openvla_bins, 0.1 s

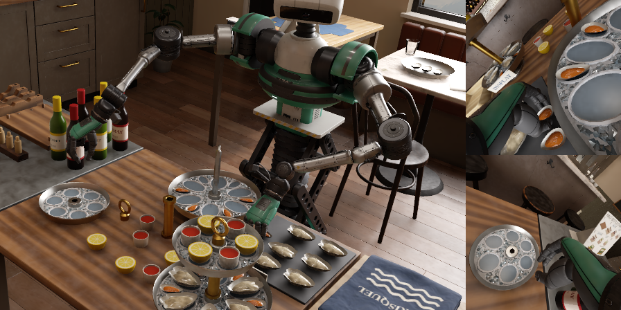R -474 8 1877, -9 88 47, -92 11 -38, 16, tips 15 31 124, 24 62 125, 7 62 125, -10 40 66, -21 39 60. L 59 247 1777, -9 88 47, 63 -31 71, 23, tips 15 -27 124, 24 -64 125, 6 -65 125, -10 -41 62, -21 -40 56. Base. Camera 1061, 9 -88 -46

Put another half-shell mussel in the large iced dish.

128 128 128 128 128 128 43 128 128 128 128 128 128 128 128 128 128 128 128 128 128 128 128 124 126 128 128 128 22 128 128 128 128 128 128 128 128 128 128 128 128 128 128 128 128 128 128
